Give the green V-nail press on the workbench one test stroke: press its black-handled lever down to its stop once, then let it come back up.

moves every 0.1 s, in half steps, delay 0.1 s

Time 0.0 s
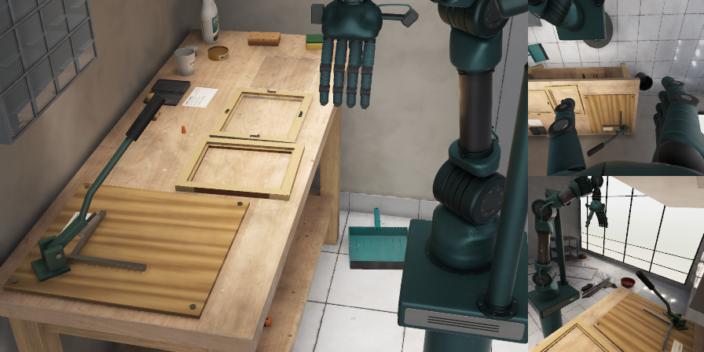C534 R535648546500600500474500403126t500424645i535574647m512574647r488574647l465574647

hold
R486504511500504500500
R462512530498510501500
R439522548498516504500
R423526561498520507500
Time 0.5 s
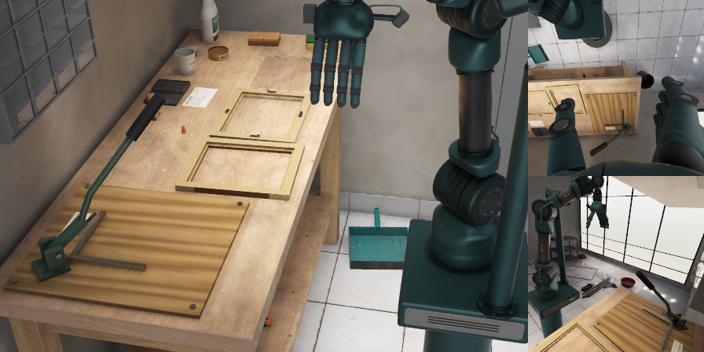C534 R530650549499600499470499405126t500424645i535574647m512574647r488574647l465574647

R417528566498522507500
R415528570498524507500
R415528570499522506500
R412528570501522507500
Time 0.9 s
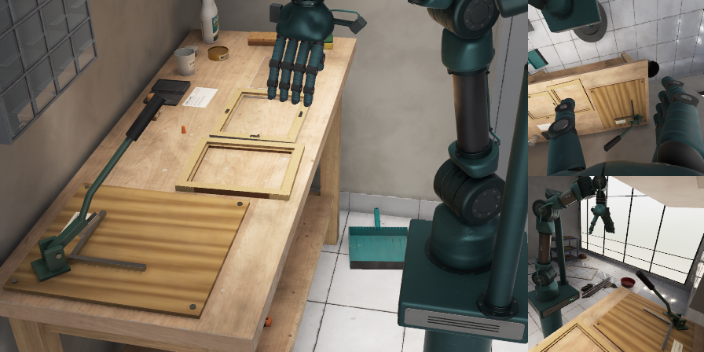C534 R514655563495600498456496411126t500424645i535574647m512574647r488574647l465574647

R414528568501522507500
R414526568499524508500
R412526570499524508500
R414528568501522507500
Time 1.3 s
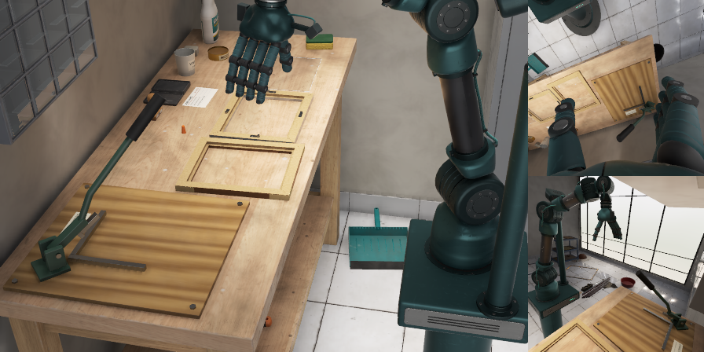C534 R496661577491600498442493419126t500424645i535574647m512574647r488574647l465574647

R414528568501522507500
R414528568501522507500
R415528567499522508500
R414528568498524507500
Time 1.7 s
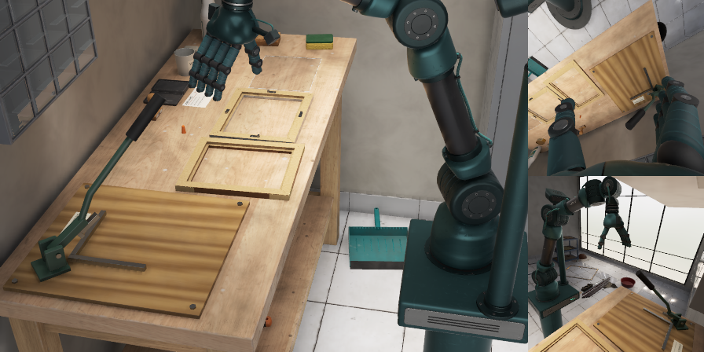C534 R478666591486599499431490429126t500424645i535574647m512574647r488574647l465574647

R414530568499524506500
R414532568501522507500
R423532564501520507500
R432530556498520507500
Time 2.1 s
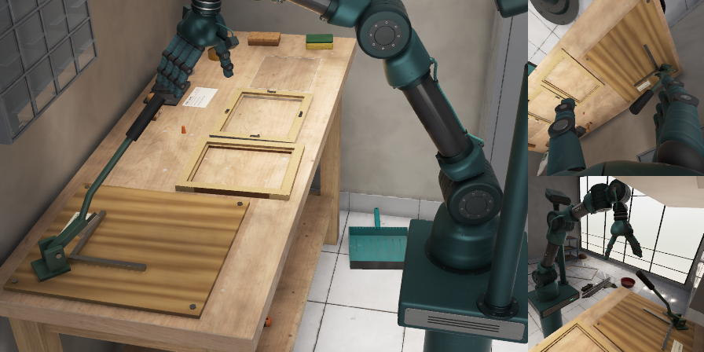C534 R461672604482598501421486441126t500424645i535574647m512574647r488574647l465574647

R444526545499516506500
R456520532499512506500
R472514522
R484510512
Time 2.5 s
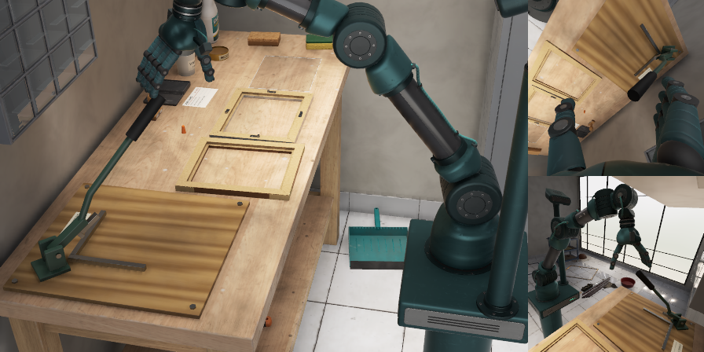C534 R451677613479598502415483450126t500424645i535574647m512574647r488574647l465574647

R492504506500502500500
R497502502
hold
hold
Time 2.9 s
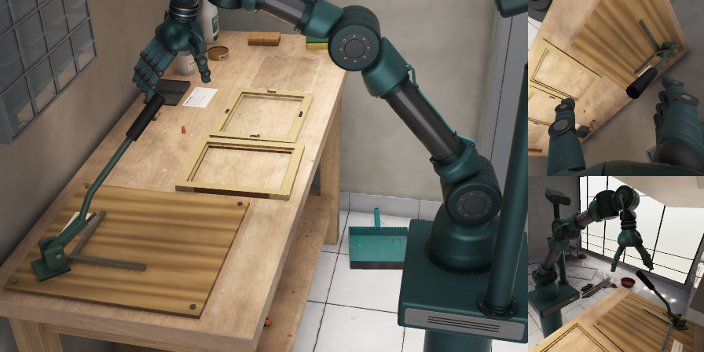C534 R449678614479598502415482451126t500424645i535574647m512574647r488574647l465574647

R500504500
R499524498
R499546498
R499552498
R503546500
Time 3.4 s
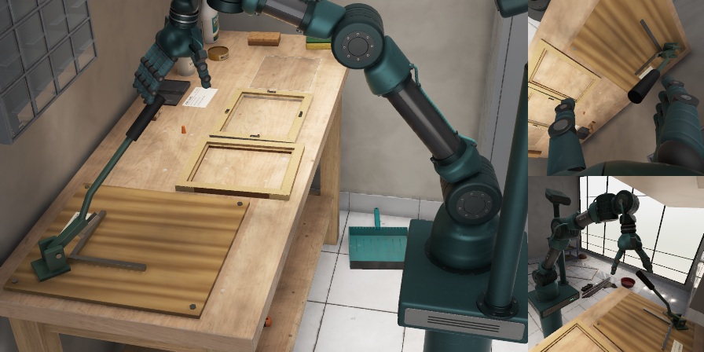C534 R449683614479598502415483451126t500424645i535574647m512574647r488574647l465574647

R511540504
R522536511500500497500
R533542520501500494500
R541556526500500490500m500494503r500493503
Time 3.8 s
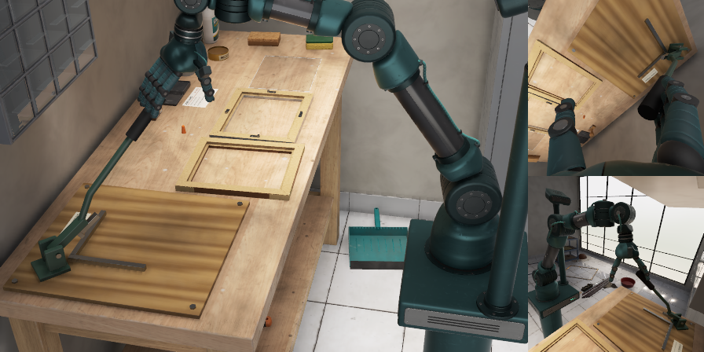C534 R451691615478598502415482451126t500424645i535574647m512579644r488580644l465574647

R550572531502500486500m500490505r500488506
R555584533502500483500m500487506r500485507
R555596533501500482500m500485506r500482508
R549600533501500482500m500484506r500480508
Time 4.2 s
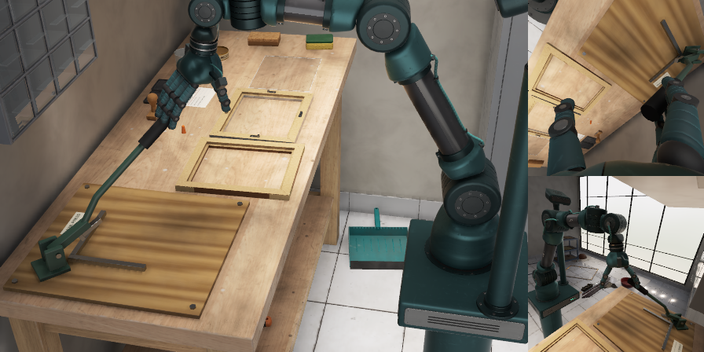C534 R460702620482598501414485451126t500424644i535574647m512583643r488585641l465574647

R545604531502498480500m500483506r500478508
R540606527501500479500m500483506r500478508
R533602522501500479500m500483506r500478508
R526594517502500480500m500484506r500478508
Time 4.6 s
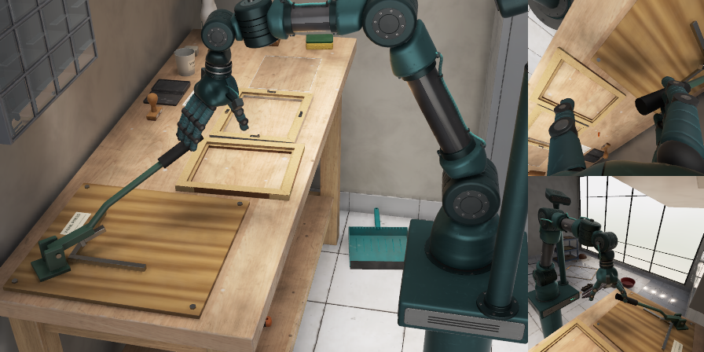C534 R468719625489599500414491451126t500424644i535574647m512578645r488580644l465574647

R521582514504500482500m500484506r500477508
R517572512m500485505r500477508
R513560510
R511554507503502488500r500477507
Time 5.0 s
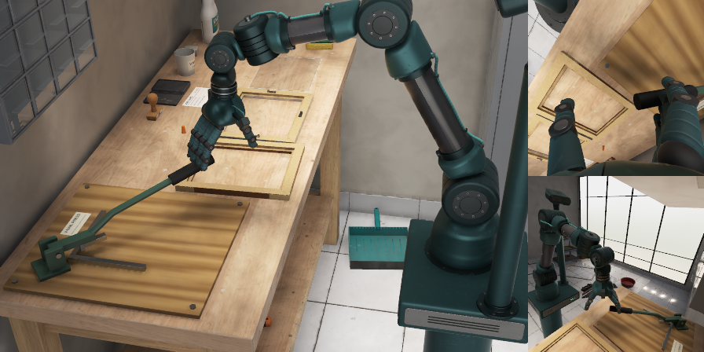C534 R472733627495600498413495450126t500424644i535574647m512574647r488577645l465574647

R508548507r500476507
R508544507
R507532505r500476507
Rr500475507
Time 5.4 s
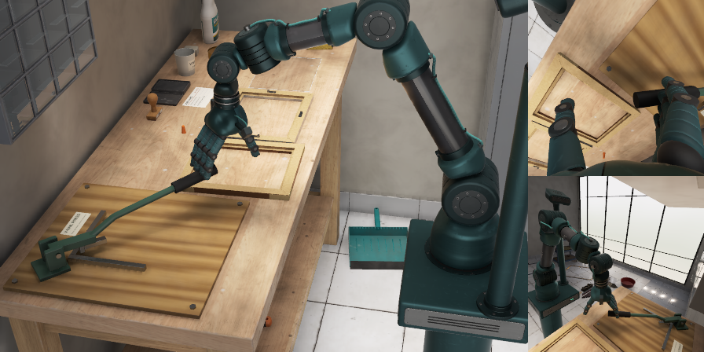C534 R473739628494600498413494450126t500424644i535574647m512573647r488576646l465574647

hold
Rm500488504r500474507
hold
R502512503r500473507
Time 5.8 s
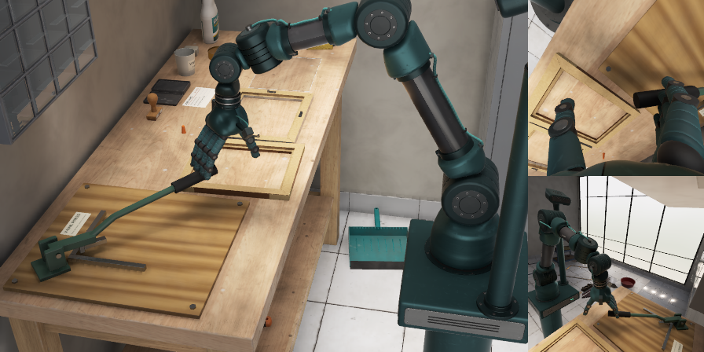C534 R473739628493600497413493450126t500424644i535574647m512573647r488577646l465574647

R500492500r500472507
R496466498508500488500
R491444495508502494500m500489503r500472507
R484430490508502497500
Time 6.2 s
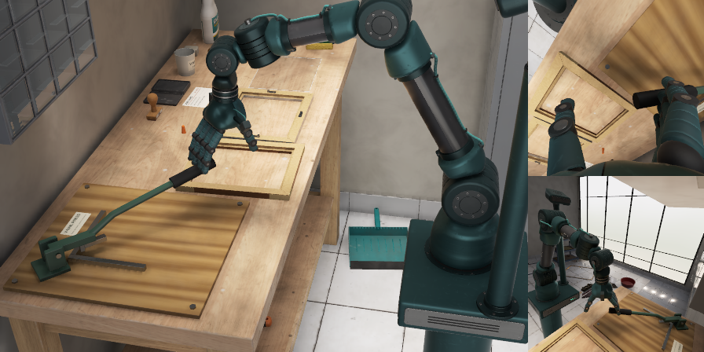C534 R472732627494600498414494450126t500424644i535574647m512573647r488576646l465574647

R476418486507502499500m500490503r500472507
R468410482507500502500
R463410479505502503500m500491503r500472507
R456414474505502503500
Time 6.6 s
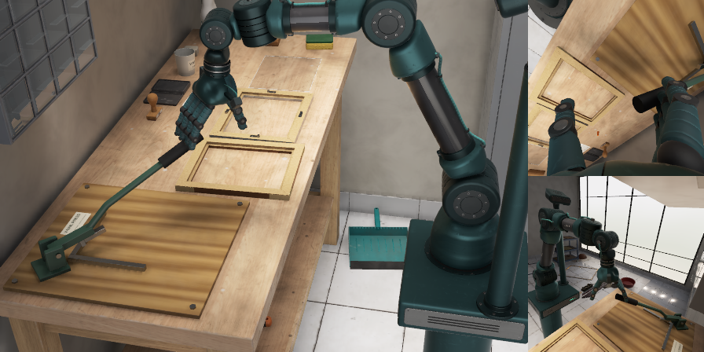C534 R466714623487599500414489450126t500424644i535574647m512572647r488574647l465574647

R451418470504502505500m500492503
R449426471504500505500
R453440473502500503500m500494503r500475506
R460454478501500504500m500495502
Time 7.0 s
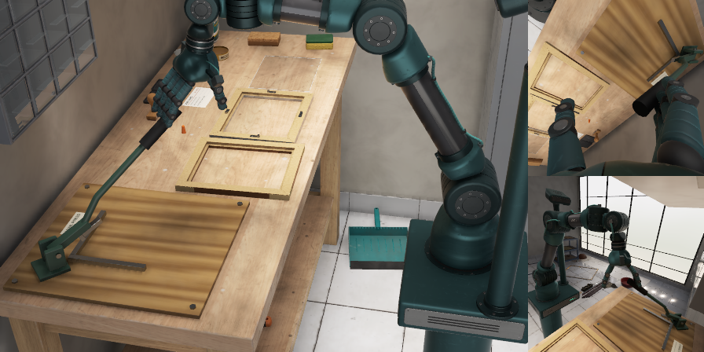C534 R455696617481598502415484450126t500424644i535574647m512570648r488571648l465574647

R467466480r500477505
R473470486500500500500m500497501r500479505
R483470491m500498501
R491458495m500499500r500481504
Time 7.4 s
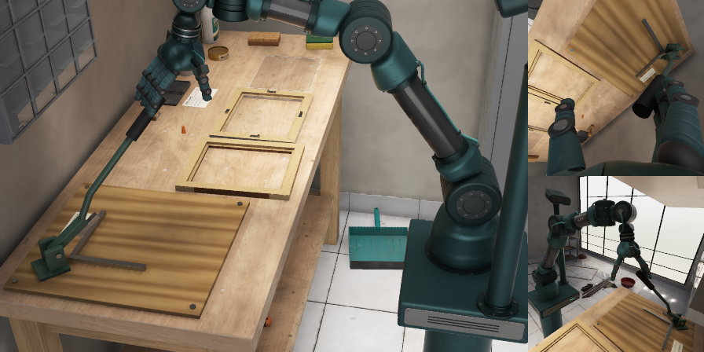C534 R448688613478597502415482451125t500424644i535574647m512569649r488566649l465574647

R498440497m500504498r500489502
R514428502m500506498r500498500
R539424510m500505498r500516496
R565428515r500520495
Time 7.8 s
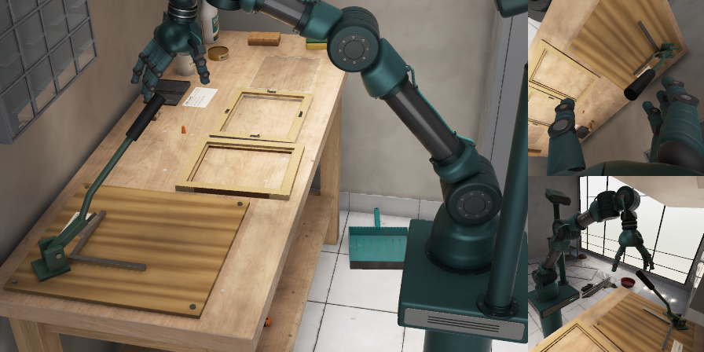C534 R450676613479598502415482450121t500424644i535574647m512572648r488554652l465574647

R582444519503500500500r500517495
R589462522
R583478521
R569488517
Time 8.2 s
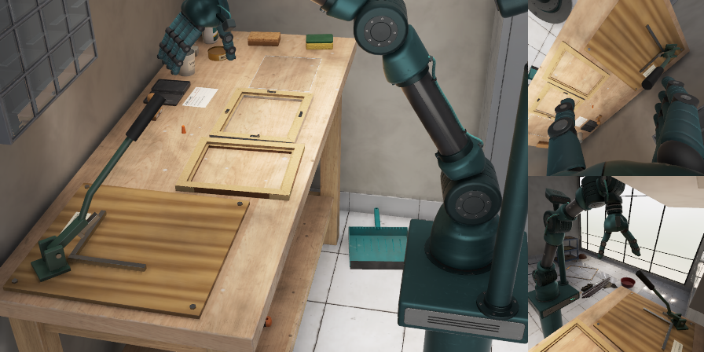C534 R466666617478598503415483450126t500424644i535574647m512573647r488573647l465574647

R556492512
R537496509502502499500
hold
hold
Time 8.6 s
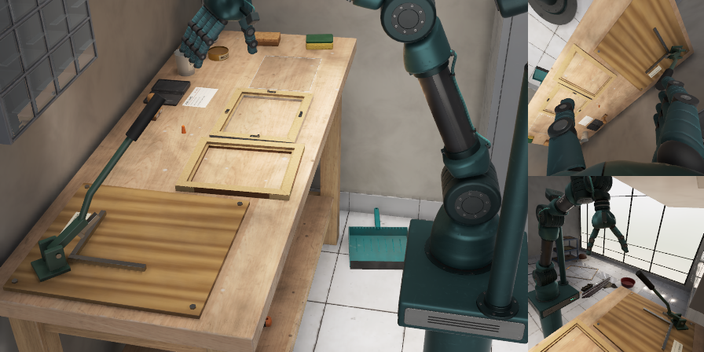C534 R476665619479598504415483451126t500424644i535574647m512573647r488574647l465574647

hold
R500500500
hold
hold
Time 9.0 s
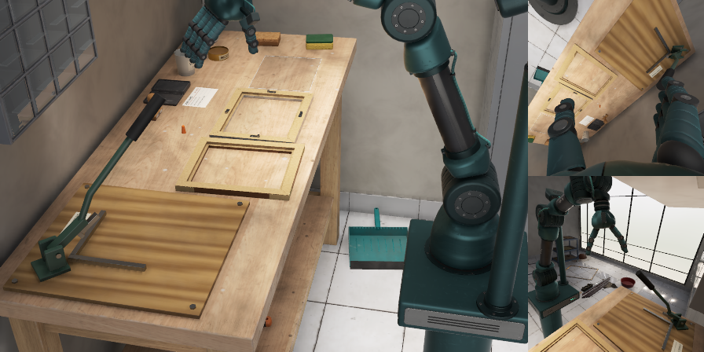C534 R476665619479598504415483451126t500424644i535574647m512574647r488574647l465574647

hold
hold
hold
hold
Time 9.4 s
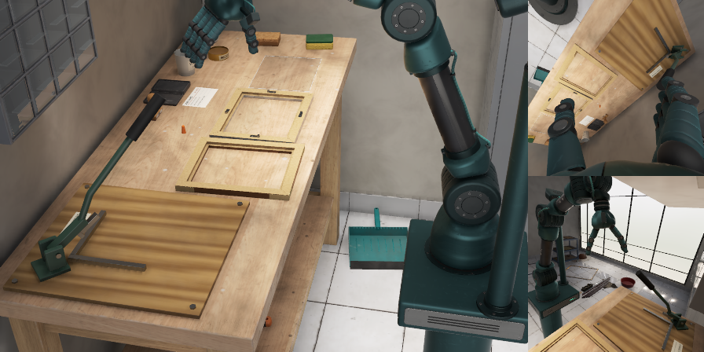C534 R476665619479598504415483451126t500424644i535574647m512574647r488574647l465574647

done
